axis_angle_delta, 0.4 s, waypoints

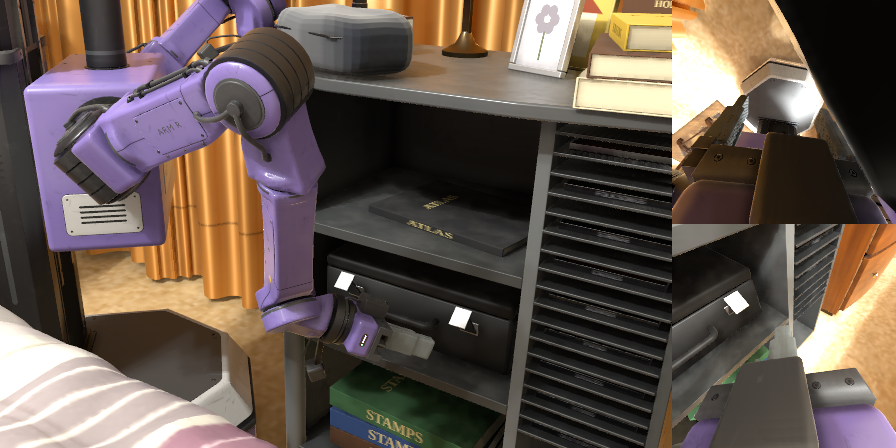R 487 -326 440, 92 -2 -40, 3 -99 11, 0. L 292 31 681, 0 0 -100, 0 -100 0, 94. Camera 216 -1129 964, 16 91 -37, 98 -17 1

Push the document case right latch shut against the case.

right position: 0.2 1.1 -2.0; rotation: 0.39 -0.62 0.68 20.2; gripper: 0.0
left position: 0.0 0.0 0.0; rotation: 0.86 0.51 0.05 0.1
